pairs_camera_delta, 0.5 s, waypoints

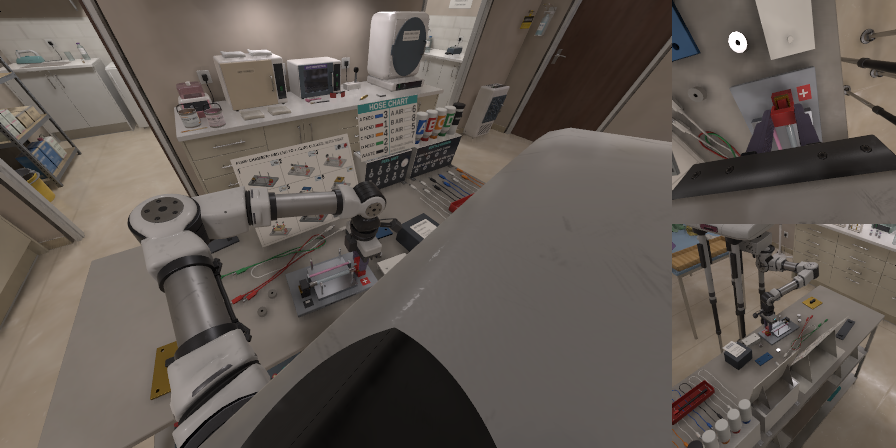R 68 108 648, -1 72 69, 38 64 -66, 29. Base. Camera 601, 0 -72 -69

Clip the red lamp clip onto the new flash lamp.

position x=+0 y=+6 z=+6 grip=-10 | base forward=+0 left=+0 turn_left=+0.0
